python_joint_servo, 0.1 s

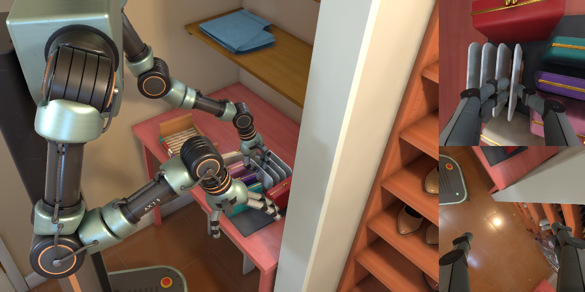R joints -23 18 142 12 -93 17, 362 -266 398, 41 0 -91, 91 -5 40, 126, tips 0 -75 146, 12 74 147, -12 74 147. L joints 16 -1 47 5 -45 23, 528 204 97, 30 -8 -95, -87 -44 -24, 9, tips 0 14 146, 12 -12 146, -12 -13 147. Torso joints 923. Base. Camera 199 -872 1185, 13 74 -66, 99 -17 0
right.servo_j([-0.402, 0.316, 2.473, 0.215, -1.626, 0.295])
right.gripper.move(0.126)
right.move_thumb(0.000, -0.075, 0.146)
right.move_index(0.012, 0.074, 0.147)
right.move_middle(-0.012, 0.074, 0.147)
left.servo_j([0.281, -0.025, 0.819, 0.084, -0.791, 0.400])
left.gripper.move(0.009)
left.move_thumb(0.000, 0.014, 0.146)
left.move_index(0.012, -0.012, 0.146)
left.move_middle(-0.012, -0.013, 0.147)
torso.move(0.923)
base.move(0.000, 0.000, 0.000)

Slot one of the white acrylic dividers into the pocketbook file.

right.servo_j([-0.402, 0.316, 2.474, 0.216, -1.626, 0.295])
left.servo_j([0.291, -0.025, 0.790, 0.086, -0.771, 0.398])
left.gripper.move(0.001)
left.move_thumb(0.000, 0.009, 0.146)
left.move_index(0.012, -0.008, 0.146)
left.move_middle(-0.012, -0.008, 0.147)
